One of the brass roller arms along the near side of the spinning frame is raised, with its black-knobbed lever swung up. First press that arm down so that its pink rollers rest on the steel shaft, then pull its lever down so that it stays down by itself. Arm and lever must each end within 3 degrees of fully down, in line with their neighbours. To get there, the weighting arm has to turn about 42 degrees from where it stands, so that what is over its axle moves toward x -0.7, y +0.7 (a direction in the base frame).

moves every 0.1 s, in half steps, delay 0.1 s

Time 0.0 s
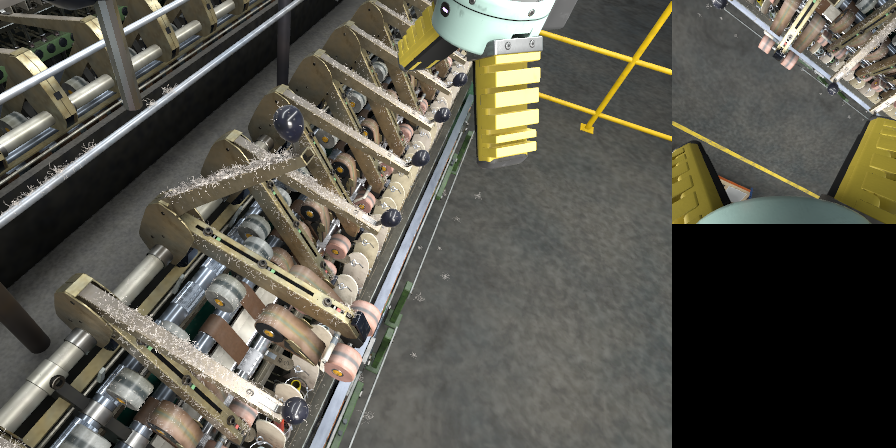C549 R528545321499600500464499593087e563499340

hold
R500502500
R500510500e500510500
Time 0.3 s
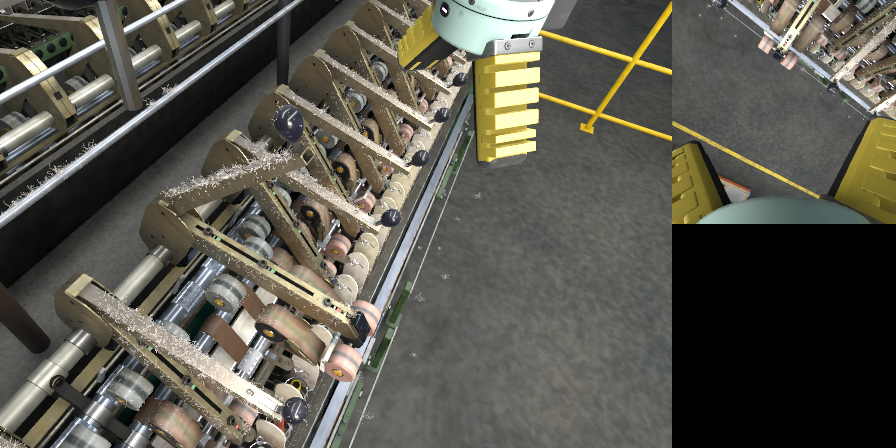C549 R528545321499600500464499593087e563500340

R500520500e500520500
R500532500e500532500
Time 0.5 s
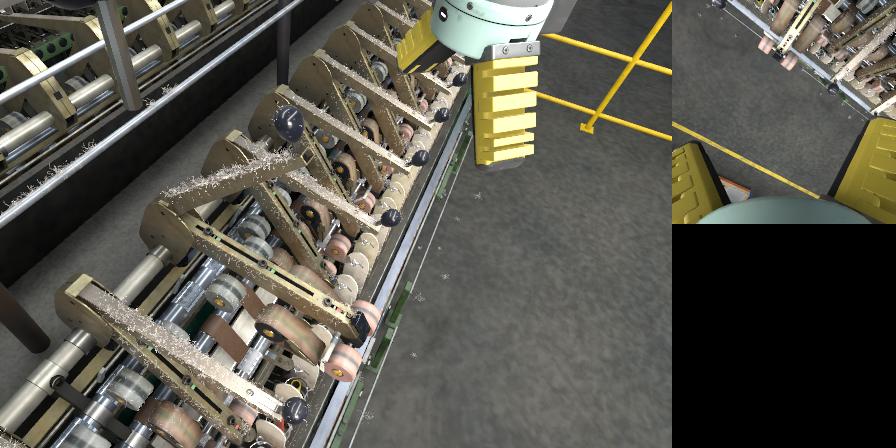C549 R528546321499600500464499593087e563500340

R500540500e500540500
R500550500e500548500
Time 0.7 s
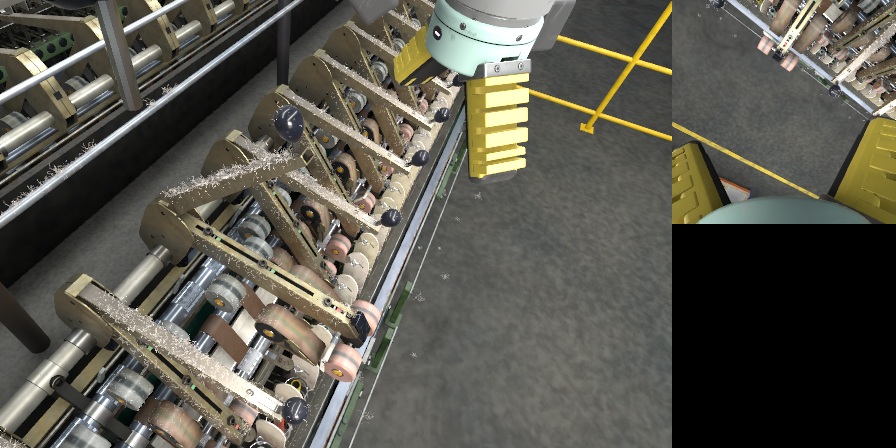C549 R528550321499600500464499593087e563503340

R500554500e500552500
R500552500e500550500
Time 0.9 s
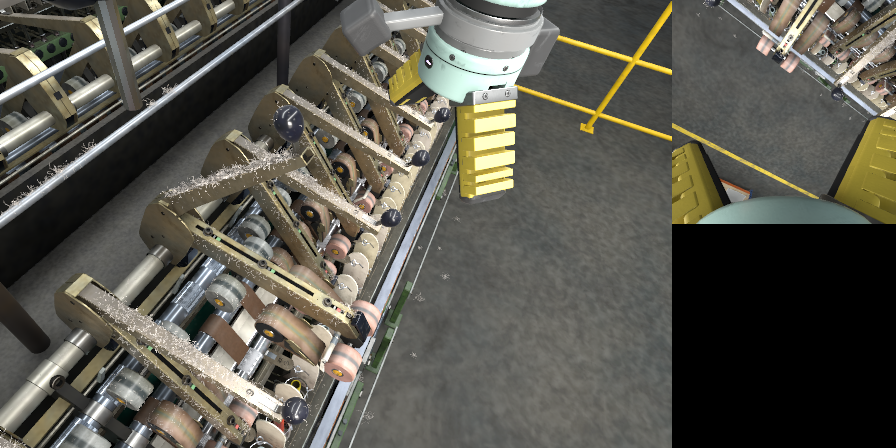C549 R528555321499600500464499593087e563508340

R500546500e502546501
R500546500e502546501
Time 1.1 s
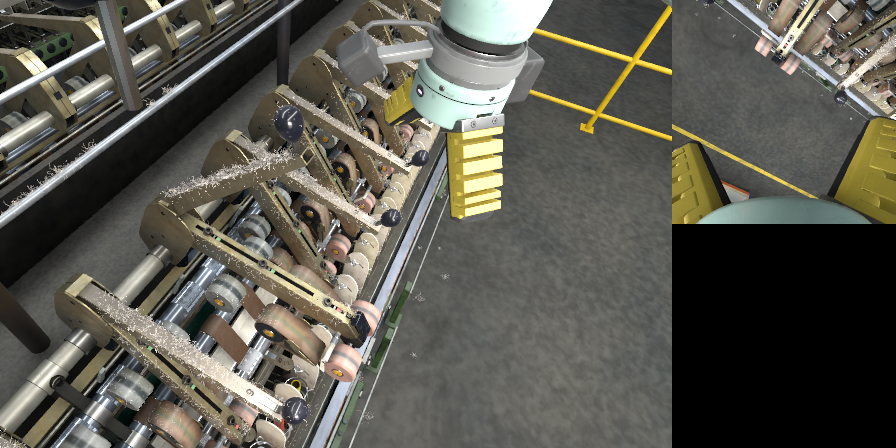C549 R528560321499600500464499593087e563513340

R500548500e500548500
R500548500e500548500
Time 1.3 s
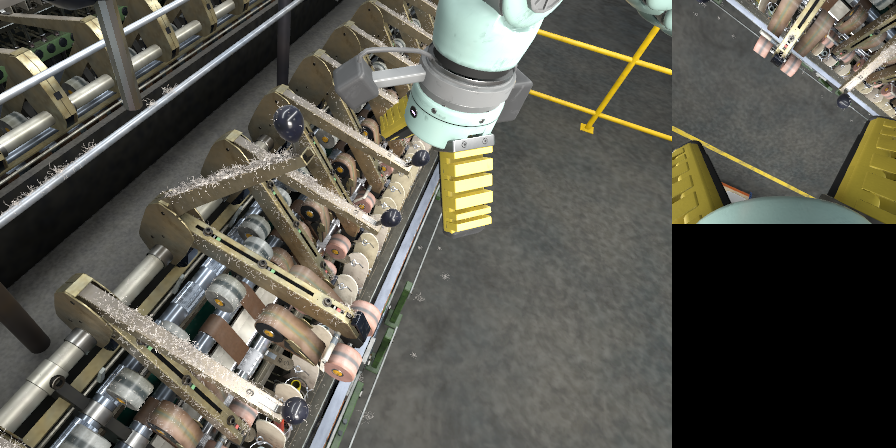C549 R528565321499600500464499593087e564518340

R500546500e500548500
R500550500e500550500
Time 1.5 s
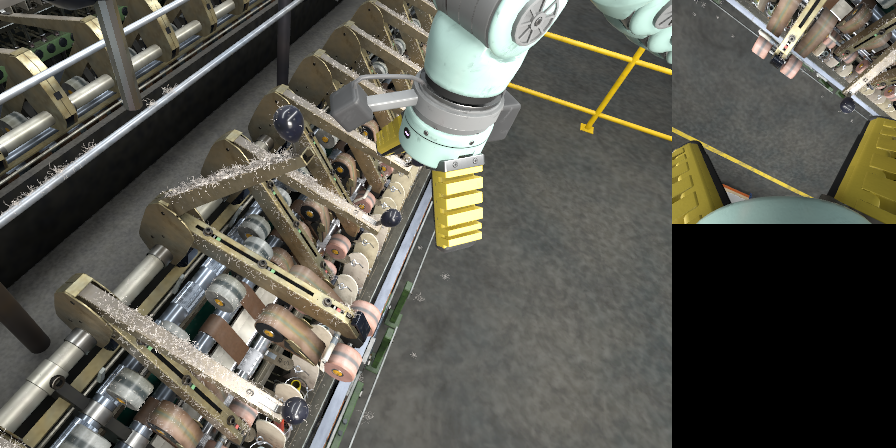C549 R528570321499600500464499593087e563523340

R500550500e500550500
R500548500e500548500
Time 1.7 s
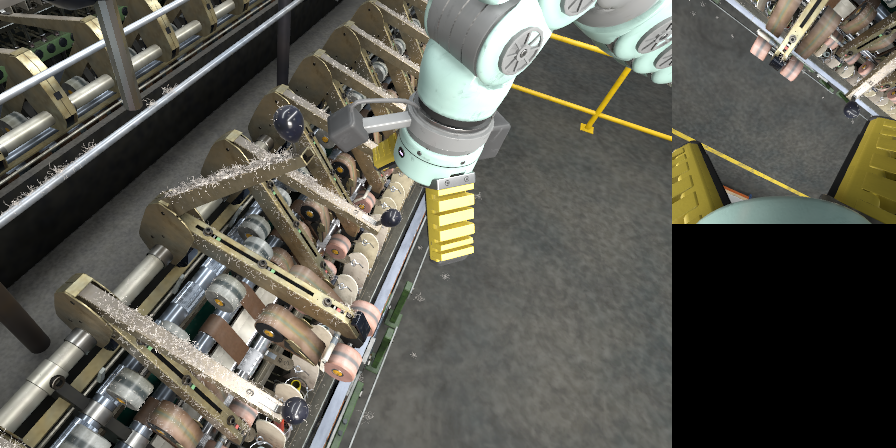C549 R528575321499600500464499593087e563528340

R500546500e500546500
R500546500e500546500
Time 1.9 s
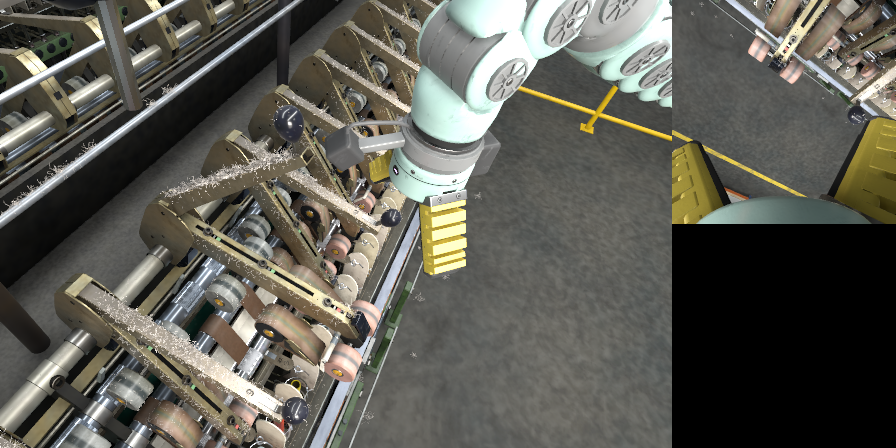C549 R528580321499600500464499593087e563533340

R500544500e500546500
R499544502e500546500
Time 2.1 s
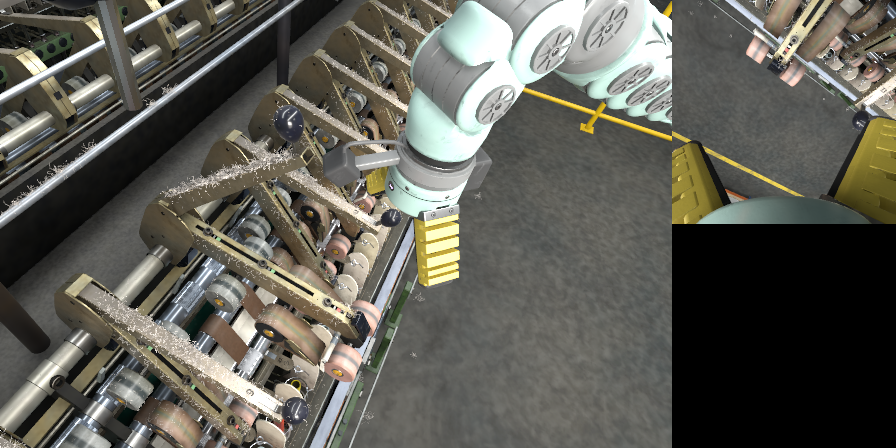C549 R528585321499600500464499593087e563538340

R500548500e500548500
R500550500e500548500
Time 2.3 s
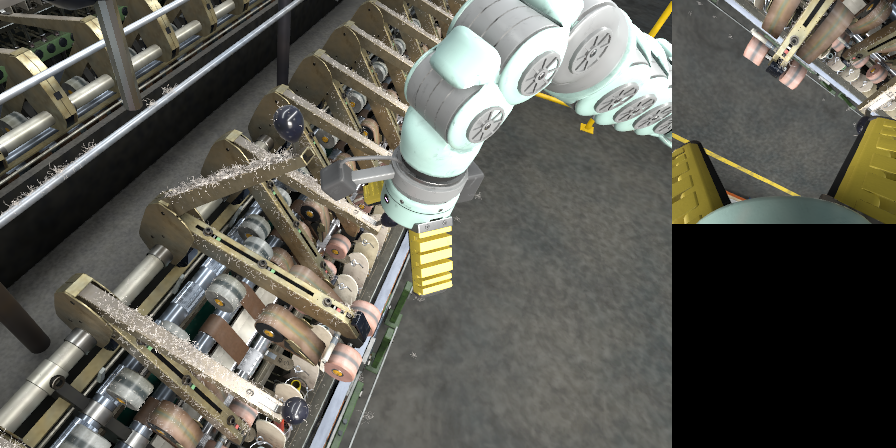C549 R528589321499600500464499593087e563542340

R500546500e500546500
R500542500e500544500
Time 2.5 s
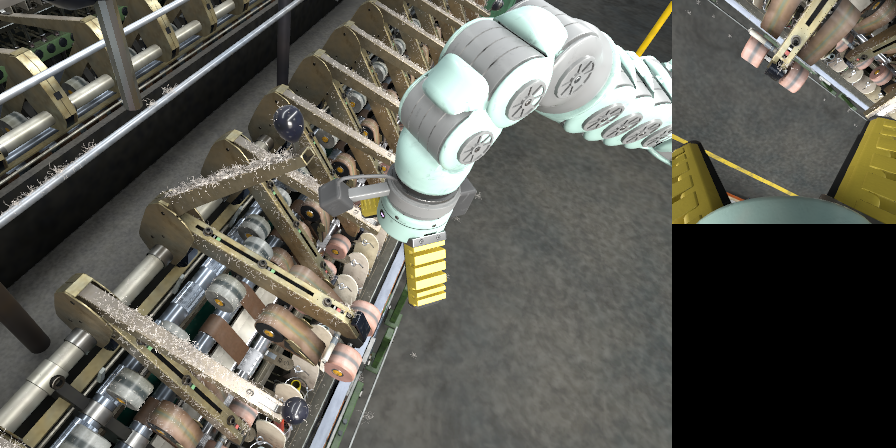C549 R528595321499600500464499593087e563547340

R500538500e500542500
R500532500e500536500
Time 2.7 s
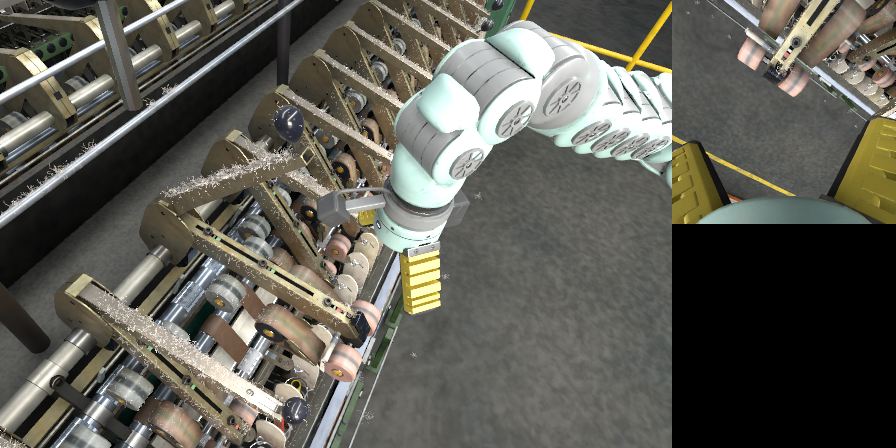C549 R528599321499600500464499593087e563552340

R500520500e500524500
R501510498
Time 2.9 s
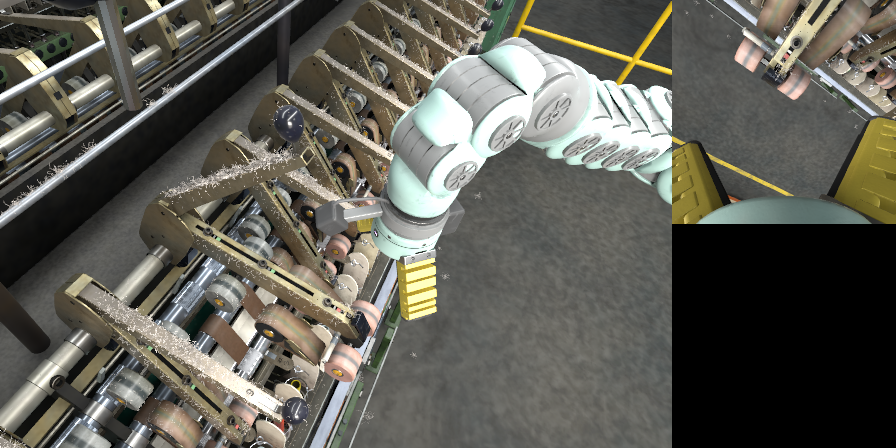C549 R528602322499600500464499593087e563556340

hold
hold
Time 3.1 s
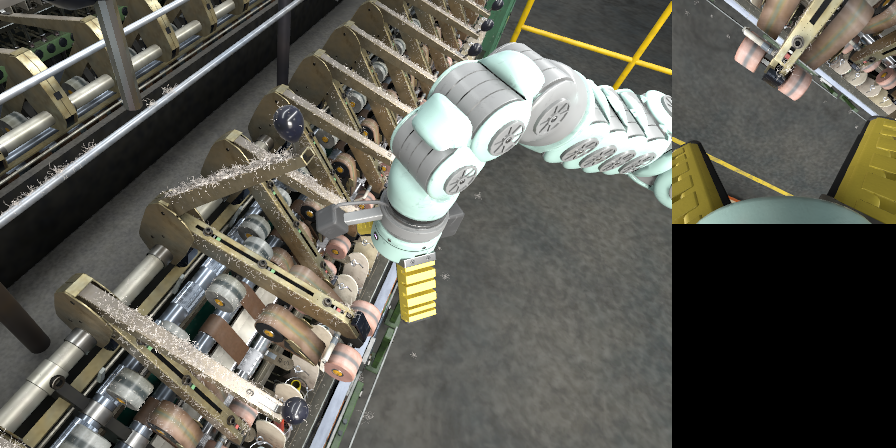C549 R528602321499600500464499593087e563557340

hold
R492514502497502508465
R485528502495502516500
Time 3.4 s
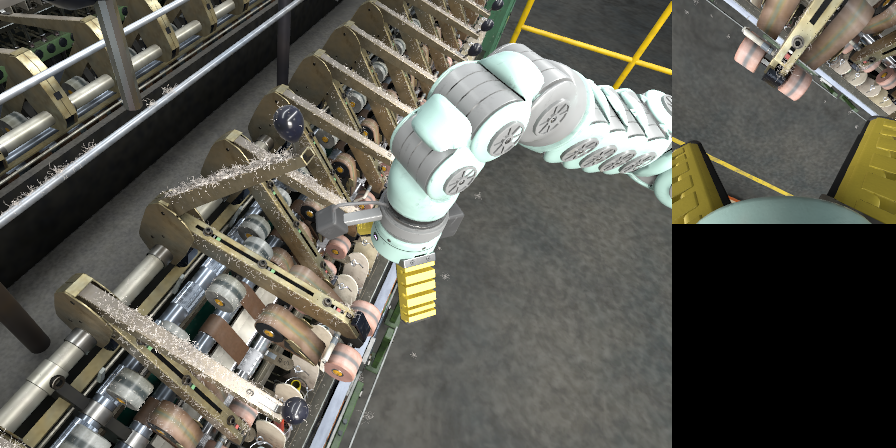C549 R528602321499600500464499593087e563557340

R475536503494504520500
R468534499494506525500
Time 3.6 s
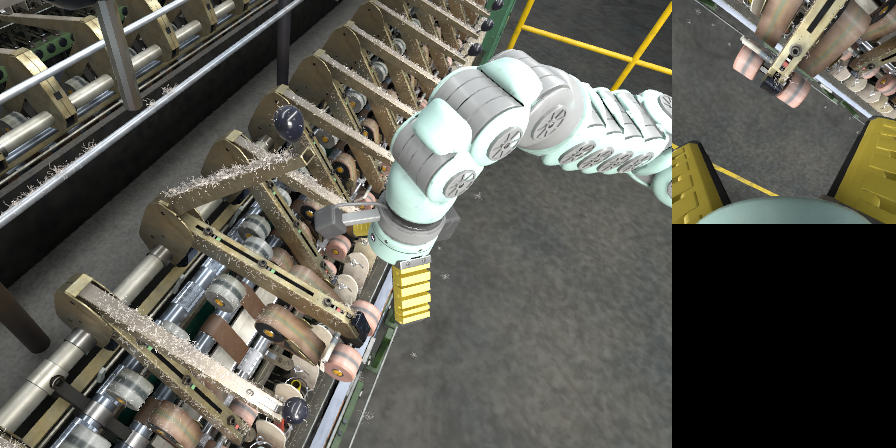C549 R526605322494600499465499594087e564560342

R463524498499514525500
R465518499504520524500
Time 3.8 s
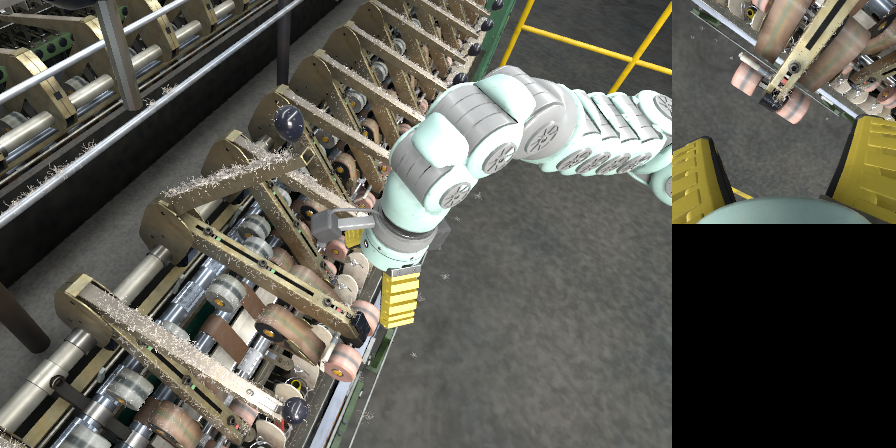C549 R523608322486599497467498594077e565563343

R468514501511526521500
R476516501517530515500
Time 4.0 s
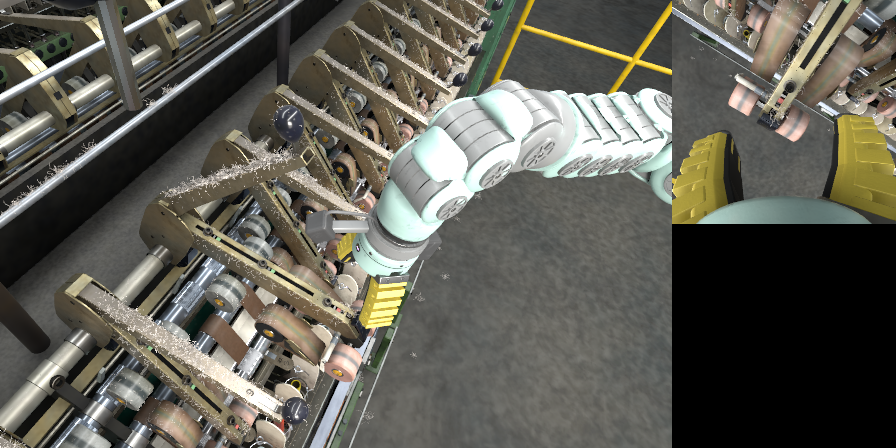C549 R520610321478598499473495596061e566564342

R482516498517530511500
R485512498515528507500
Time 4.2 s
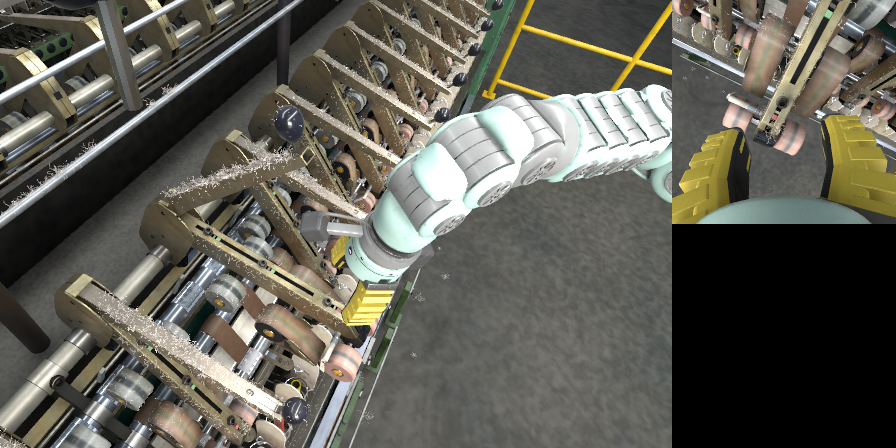C549 R517612321474596507483489598053e566563338

R484510499512528503500
R480506497509530501500e473548460
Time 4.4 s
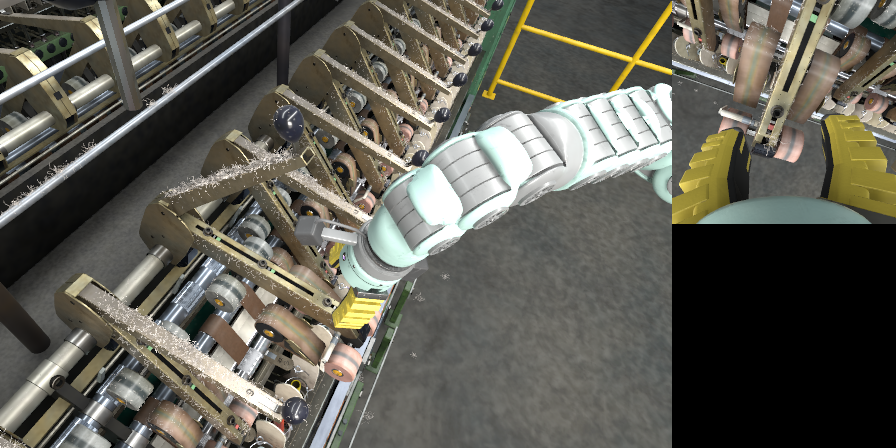C549 R515613321472595514494483598053e566562334

R482504496504528500500
R483506501500530500500
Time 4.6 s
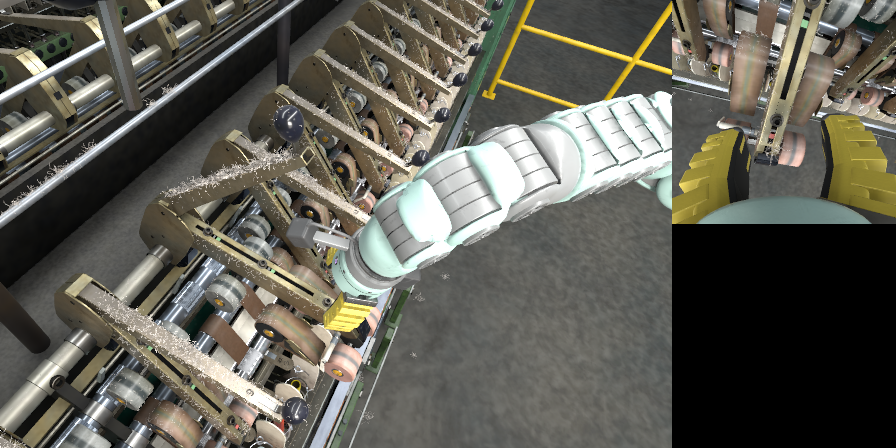C549 R513613321473594520502480598053e563563330

R485504505496526500500
R492504502492518502500
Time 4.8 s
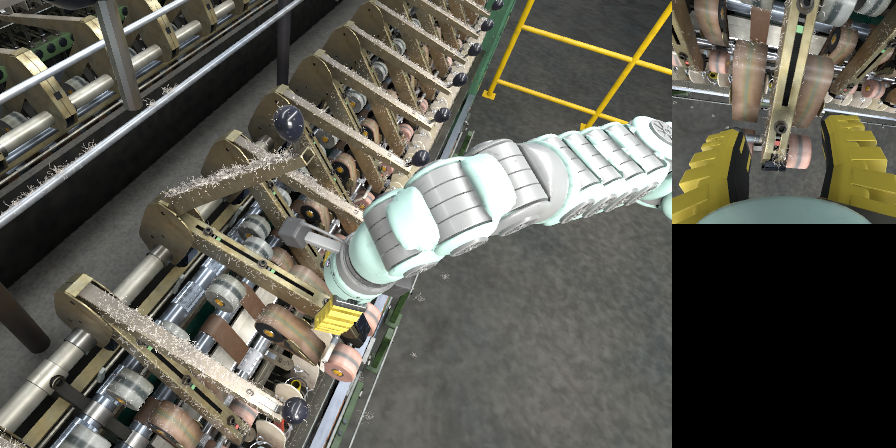C549 R512614321476594522513480597053e561567327

R497512501487516501500
R499514502487514501500
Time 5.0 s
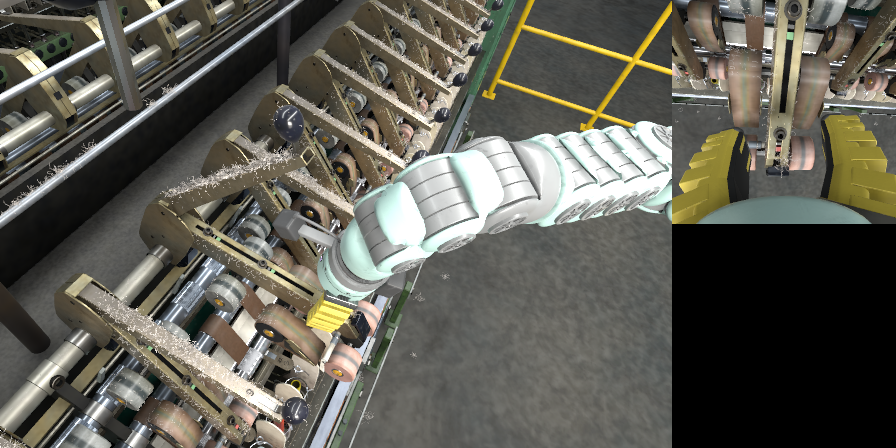C549 R511615321477595521520483597053e560567327

R500512504488512500500
R502512504492508497500
